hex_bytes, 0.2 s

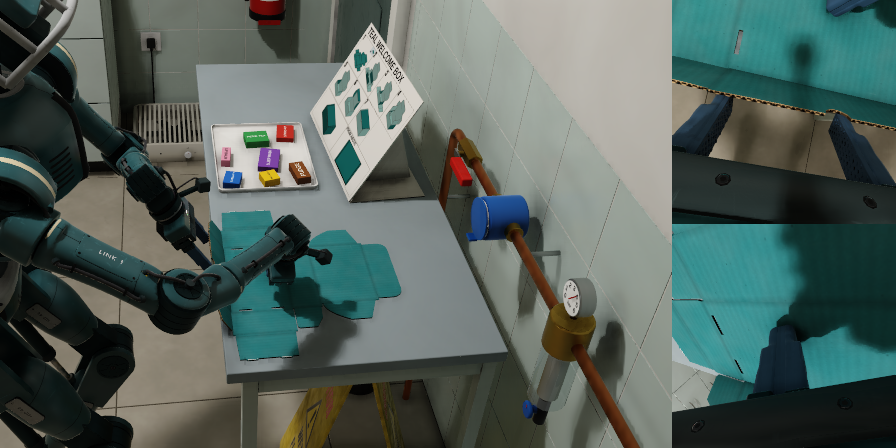R -48 1153 1342, -17 86 48, 15 51 -85, 0. L -187 1122 1356, 52 85 9, 18 -1 -98, 85. Base. Camera 1948, 5 60 80, 100 -7 0

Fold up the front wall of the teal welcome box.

800800800800800800FFF8D17FD83780674D80438C800800800
